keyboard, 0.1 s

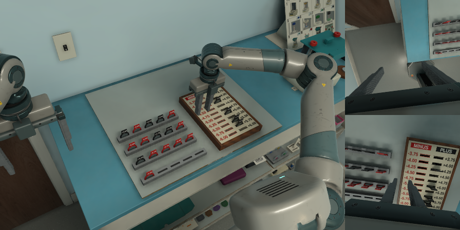R 161 812 770, 0 100 1, 86 -1 52, 36. L -292 590 384, 0 100 0, 85 0 53, 128. Base. Camera 917, 4 74 67, 100 -5 0

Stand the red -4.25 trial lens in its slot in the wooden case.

R> a15 s19
